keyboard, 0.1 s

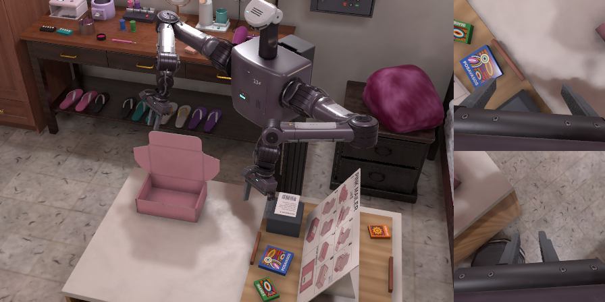R -294 1314 1788, -27 95 -16, -67 -7 74, 30. L 112 1313 1316, -17 95 -25, -55 12 83, 110. Base. Camera 1450, 1 63 78, 100 -1 0

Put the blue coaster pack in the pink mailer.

R> s1 L> f1 s28 k1 e8 l3
